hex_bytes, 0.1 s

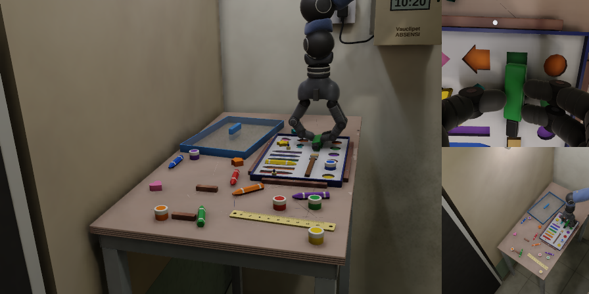R 251 410 1220, 1 100 -1, 94 -1 -33, 16, tips 0 -21 159, 15 18 160, -15 18 160. Base. Camera 437, -2 32 95, 100 5 0

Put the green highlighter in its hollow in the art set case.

81680C8098017FA7F3FD1800800800800800800800800800800800800
